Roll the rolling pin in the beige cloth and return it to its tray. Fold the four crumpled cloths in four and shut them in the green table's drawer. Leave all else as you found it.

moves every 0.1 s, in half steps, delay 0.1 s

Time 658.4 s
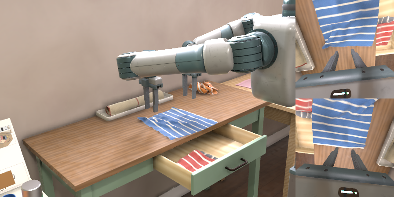C520 R548662702500600500437500577054e629567706 L495662659500600500563500422052e479582577

hold
hold
R499498498
hold
R499498498
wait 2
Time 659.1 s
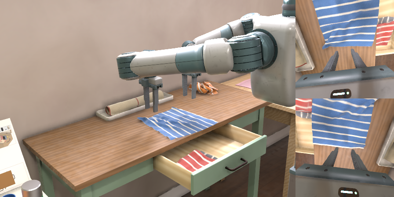C520 R548662702500600500437500578054e629567706 L495662659500600500563500423052e479582577

R508508491 L508510499502502499500
R513522483e497506499 L515522499502504499500
R522540472e500520500 L523540499500506500500
R527552466e502526499 L527552500500508500500e514526517
R527558466 L527560500500510500500
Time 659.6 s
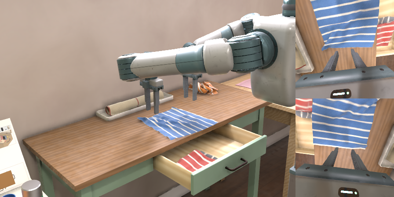C520 R549665700500600500437500578054e630568706 L497665660500600500562500422052e479584577

R524560469 L523560499500512500500
R516558478 L514560498500510500500
R508556487 L508556498
R504554492 L504554499500504500500
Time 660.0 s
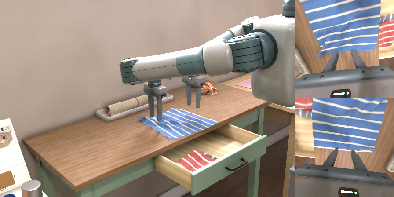C520 R553675696500600500437500578054e631573706 L501675660500600500557500418052e481588579

R503550497 L504548499
R503540497502500499500 L502540499
R502530499 L501530497
R501516497
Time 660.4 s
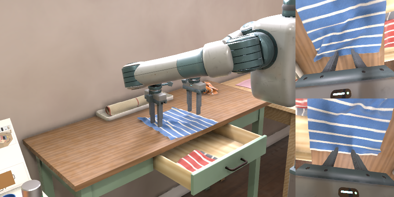C520 R553683695500600500437500578054e630579705 L501684660500600500556500417052e483593579

L501506497
hold
hold
hold
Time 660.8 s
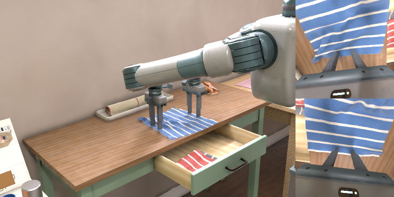C520 R553686695500600500437500578054e629580705 L501686660500600500556500417052e484595579

hold
hold
hold
L500498500
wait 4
R501500497 L501500497
R501502497 L501502497
